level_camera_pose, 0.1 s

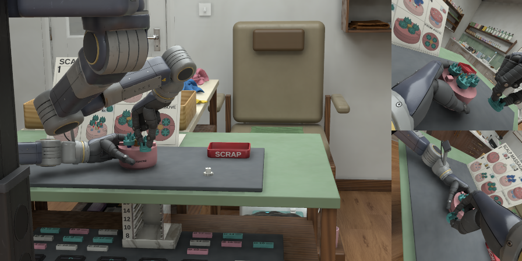R -134 384 1619, -2 100 1, -67 -2 74, 6, tips 15 32 124, 17 60 125, 6 45 63, -10 42 56, -22 42 51. L -161 434 1703, 94 26 -23, -28 19 -94, 96, tips 15 9 124, 22 -111 122, 5 -105 126, -12 -103 122, -28 -101 104. Base. Camera 485, 0 22 98, 100 1 0
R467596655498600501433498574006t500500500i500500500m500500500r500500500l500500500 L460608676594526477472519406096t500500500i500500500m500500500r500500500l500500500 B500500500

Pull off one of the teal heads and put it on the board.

R467605649498600501435497576000t503522492i503478490 L460609676594526477472518406088t499485503i494509502m501511501r502505501l500499500
